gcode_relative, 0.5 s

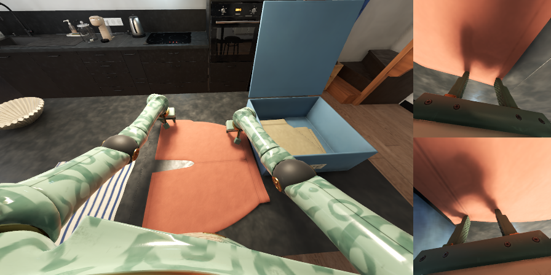R 646 -44 18, 46 11 -88, -24 97 -1, 56. L 660 338 18, 41 11 -90, -26 97 0, 56. Base. Head 10 50. Camera 107 13 579, 63 11 -77, 17 -99 0

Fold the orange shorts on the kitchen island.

T1 G91 G1 X0.2 Y0.1 Z1.3 A-0.2 B0.1 C0.0 S55.7
T2 G91 G1 X-0.2 Y0.1 Z-3.7 A0.1 B-0.1 C0.0 S55.6
M100 (base) -0.1 -0.1 0.0
